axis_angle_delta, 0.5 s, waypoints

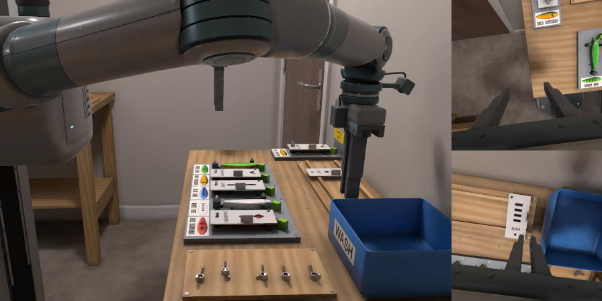R 686 -213 66, -1 0 -100, 0 -100 0, 15. L 449 324 135, 0 0 -100, 2 -100 0, 80. Base. Camera 427 -909 350, 4 96 -28, 100 -4 0

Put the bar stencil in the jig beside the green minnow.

right position: 4.7 1.0 -1.5; rotation: -0.20 -0.97 -0.10 0.7
left position: 0.0 0.0 0.0; rotation: -0.88 0.48 0.03 0.1
base: 0.0 0.0 0.0
